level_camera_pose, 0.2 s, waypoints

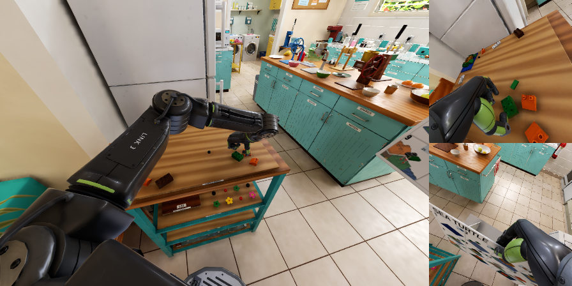R 640 71 133, -35 91 22, 93 32 18, 0, tips 15 40 124, 20 53 126, 4 53 125, -13 52 122, -27 51 109. L 108 459 468, 1 100 0, 69 0 -73, 27, tips 16 -18 107, 16 -76 108, 6 -44 74, -10 -40 66, -22 -39 59. Base. Head 24 41. Camera 1360, 0 66 75, 100 0 0
R660518283465591522593532518000t500500500i500500500m500500500r500500500l500500500 L527615367501600500569500427027t500500500i500500500m500500500r500500500l500500500 B500500500 E500500

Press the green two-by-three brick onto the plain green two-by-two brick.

Rt502519493i500485494m501497499r500498499 L527622367500600500569500427027l501500499 E498500
